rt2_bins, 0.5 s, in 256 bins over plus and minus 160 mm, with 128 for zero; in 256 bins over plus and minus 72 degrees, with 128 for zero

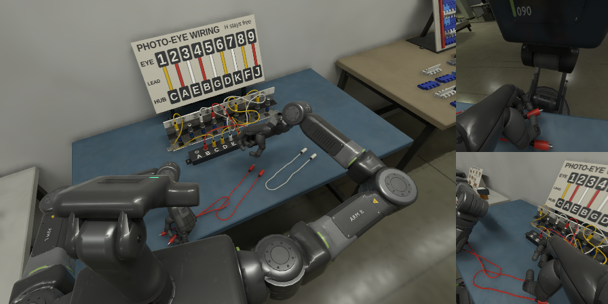R 434 -269 164, -27 38 -88, 82 57 0, 10, tips 18 29 106, 18 65 107, 6 43 74, -10 41 66, -21 39 60. L 252 24 29, -19 45 -88, 77 62 15, 2, tips 19 -34 106, 19 -58 108, 7 -44 62, -10 -42 56, -22 -41 51. Base. Camera -99 -124 785, 67 -10 -74, -21 -98 -6

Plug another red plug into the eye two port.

0 128 128 128 128 128 128 229 128 128 128 128 128 128 128 128 128 128 128 128 128 128 128 130 126 138 127 127 129 255 128 128 128 128 128 128 128 128 128 127 127 127 128 128 128 128 128 128
